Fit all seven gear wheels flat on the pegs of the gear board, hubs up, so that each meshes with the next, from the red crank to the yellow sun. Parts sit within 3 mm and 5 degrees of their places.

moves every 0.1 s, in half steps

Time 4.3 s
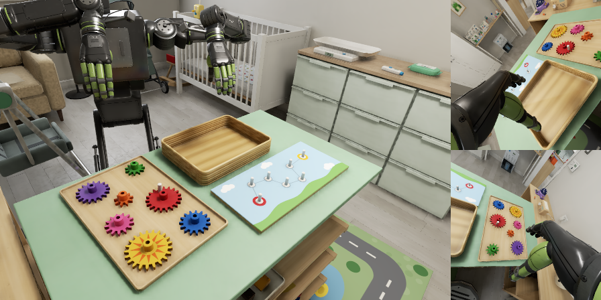C533 R421579449499600500532500405096t515488623i521606624m504606625r487607622l472604602e344544446 L496590489500600501469500595096t515512623i521394624m504394625r487393622l472396602e522565577

R504502498 L504502498
B500500496
B499500485
L503504500 B498500470
B498499457
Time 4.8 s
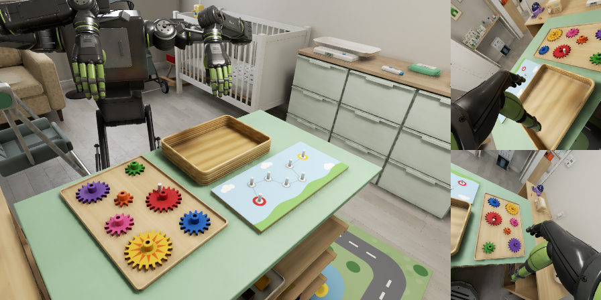C533 R414579448499600500526500403096t515488623i521606624m504606625r487607622l472604602e340544449 L492590483501600500475500597096t515512623i521394624m504394625r487393622l472396602e523565572

B498499446
B497499437
B496500431
B496500429
B497499430
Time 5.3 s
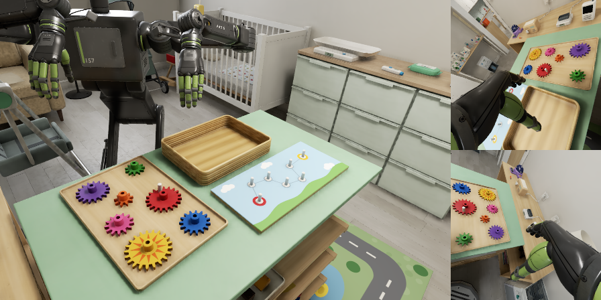C533 R387579447499600500501500400096t515488623i521606624m504606625r487607622l472604602e316545466 L471590462501600500500500600096t515512623i521394624m504394625r487393622l472396602e524564541

B497499434
B497499441
B497499450
B498500462
B499501477
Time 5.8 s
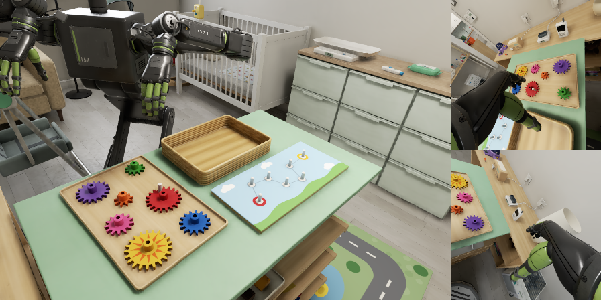C533 R366579449500600501482501402096t515488623i521606624m504606625r487607622l472604602e299544485 L451590447501600501519499598096t515512623i521394624m504394625r487393622l472396602e518564515

B500502491
hold
hold
hold
hold
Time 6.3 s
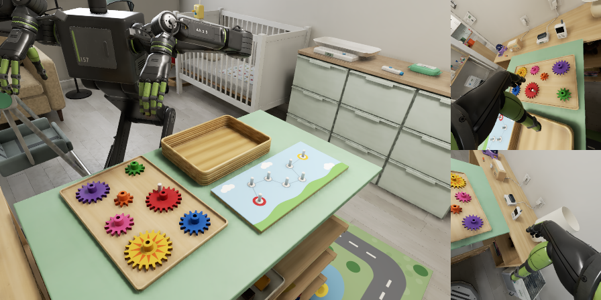C533 R366579450499600500481500402096t515488623i521606624m504606625r487607622l472604602e298544486 L451590448501600500519500598096t515512623i521394624m504394625r487393622l472396602e518562515

hold
hold
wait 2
Lr500502500
Li501500500m501500500r500520501l501508504
Li502500500r501552487l503537506
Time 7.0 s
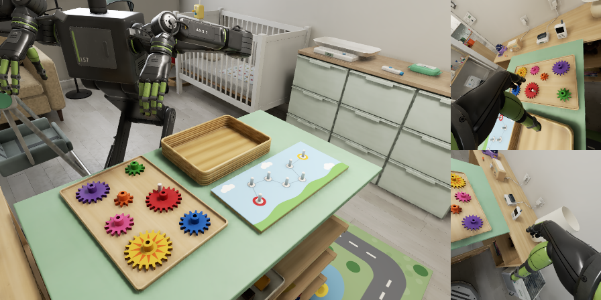C533 R366579450499600500481500402096t515488623i521606624m504606625r487607622l472604602e298544486 L451590448501600500519499598096t515512623i522395624m504394625r487406623l472401605e518562515

Lm502500500r502562458l507561486
Li502500500r502543447l506554460
Lr502515460l505527455
Lr501502486l501504473
Lr500500498l500500491
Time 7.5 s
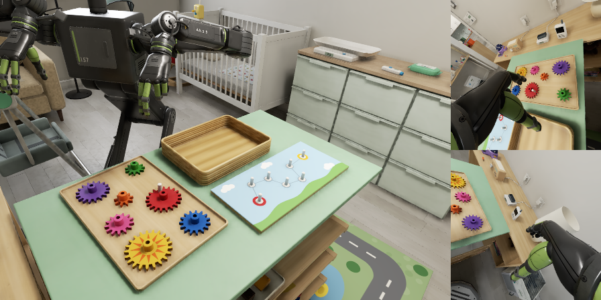C533 R366579450499600500481500402096t515488623i521606624m504606625r487607622l472604602e298544486 L451590448501600500519499598096t515512623i524395624m506394625r490461569l479461564e518562515

Lr500500498
L507504501r500499497l500500498
L505508494500502503500
L503514484503504505500l500500498
L503520476503504508500r500500499l500500498
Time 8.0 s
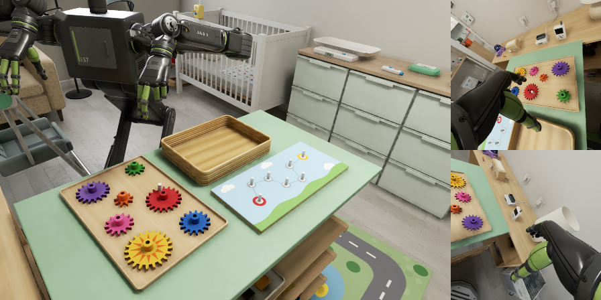C533 R366579450499600500481500402096t515488623i521606624m504606625r487607622l472604602e298544486 L451591445498600502521499598096t515512623i524395624m506394625r490460567l479461561e518563514

L505528467503506508500e494528468
Re481502510 L504534459503508508500e491524468
L505540451501508508500e491524465
L506544447501508508500e489524464
L509554444502506507500e488520463
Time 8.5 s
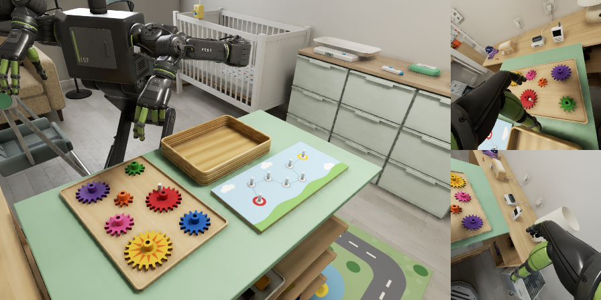C533 R366579450499600500481500402096t515488623i521606624m504606625r487607622l472604602e298543486 L451602432491599505528498596096t515512623i524395624m506394625r490460566l478461560e516568508

L512558441500506503500e489516464
L516562442497506500500e486514464
L520564446496506499500e486510467
L525564450495506496500e488506471
L528558456495506493500e488506474
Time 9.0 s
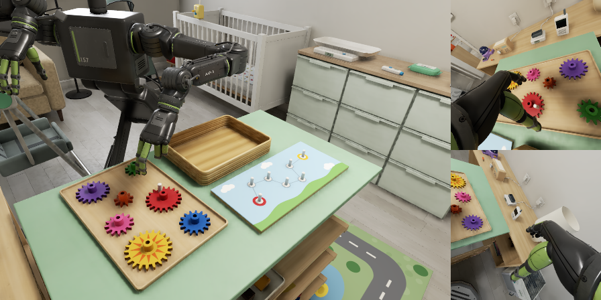C533 R366579450499600500481500402096t515488623i521606624m504606625r487607622l472604602e298543486 L455619416493600504534499594096t515512623i524395624m506394625r490460566l478461560e513571500

L529552461495504493500e488500474
L528546468495504493500e488500477
L527538475495502493500e492498482
L521530482495502493500e493496486
L516516488497502495500
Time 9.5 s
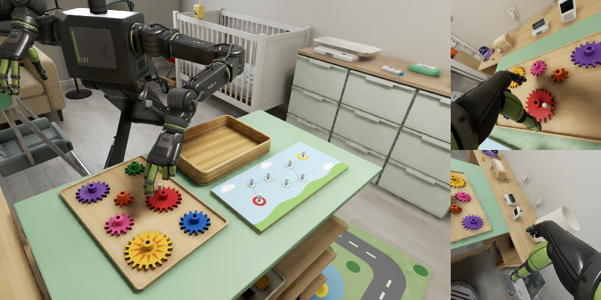C533 R366579450499600500481500402096t515488623i521606624m504606625r487607622l472604602e298543486 L461629409499600500536500593096t515512623i524395624m506394625r490460566l478461560e511570496

L510508495
hold
hold
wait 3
L506502502
hold
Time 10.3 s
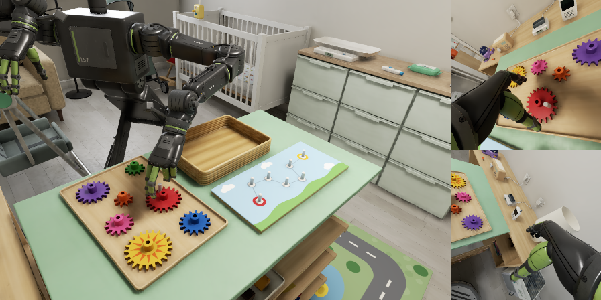C533 R366579450499600500481500402096t515488623i521606624m504606625r487607622l472604602e298543486 L462630408500600500537500593096t515512623i524395624m506394625r490460566l478461560e511570496

hold
hold
L503508503t500489501i500515501m500512500
L502516504
L502524504t500487501i500513500m500512500
L502530504t500488500i500510500m500512500
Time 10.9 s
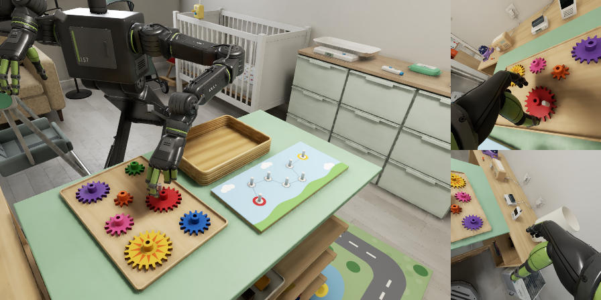C533 R366579450499600500481500402096t515488623i521606624m504606625r487607622l472604602e298543486 L462632409500600500537500593078t515501624i524410625m506406625r490460566l478461560e511571496

L502532501t500487500i500512500m500512500
L502534501t500488500i500512500m500512500
L502532501t500489500i500512500m500512500
L503526500t500490500i500512500m500512500
L504516501t500491500i500512500m500512500
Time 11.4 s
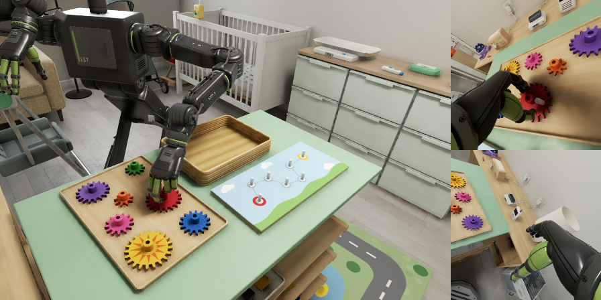C533 R366579450499600500481500402096t515488623i521606624m504606625r487607622l472604602e298543486 L462641409500600500537500593042t515483624i524428626m506425625r490460566l478461560e510573495

L504510501t500490500i500513500m500512500
Lt500490500i500506500m500512500
Lt500489500i500505500m500506500
Lt500496500m500501500
Lt501494498i499507498m500503498r500500499l501500499
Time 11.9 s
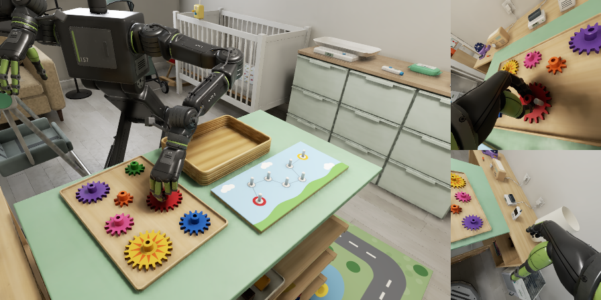C533 R366579450499600500481500402096t515488623i521606624m504606625r487607622l472604602e298543486 L462642409500600500537500593019t515471625i524438626m506438626r490460566l478461560e510573495

Lt501486495i498511496m500508496r500500497l501500497
Lt502483494i498512496m500509496
Lt502487496i498509497m500505498r500500497l501500497
Lt502485496i498511497m500506498r500500497l501500497
L503498500
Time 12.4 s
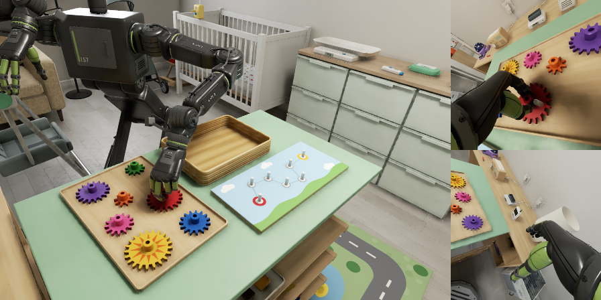C533 R366579450499600500481500402096t515488623i521606624m504606625r487607622l472604602e298543486 L462642409500600500537500593016t515471624i524440625m506440624r490460562l479461556e510573495

L503490500t502484495m499507498r500500497l500500498
L502476501t502483495r500500497l500500498
L503458503500498500500t503482494l500500498
L506440502500496500500i498511496m500507497r500499498l500499498
L511422502500494500500t503482494
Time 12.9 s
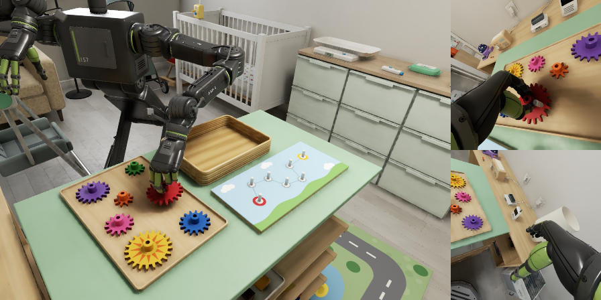C533 R366579450499600500481500402096t515488623i521606624m504606625r487607622l472604602e298543486 L462632409500600500535500594015t515470624i525441626m505440625r491460558l479461553e511571496

L526416501500490500500t502482494i497511496m500508496r499499499
L558440500500486500500t502481494i497512496m500509496r499499499l500499499
L588474500502484501500t502479493i497513495m500510495
L603494500502484501500r500499499l500499499
L606500500500484500500r500499499l500499499
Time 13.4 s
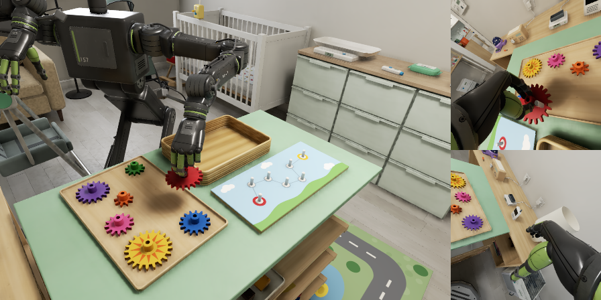C533 R366579450499600500481500402096t515488623i521606624m504606625r487607622l472604602e298543486 L480619409500600500523500597015t516471624i525442626m506440625r490459557l478459551e514568503

L603502500500484500500m500509496
L602502499500484500500
L603502500500484500500
L603502500500484500500
L605502499500484500500
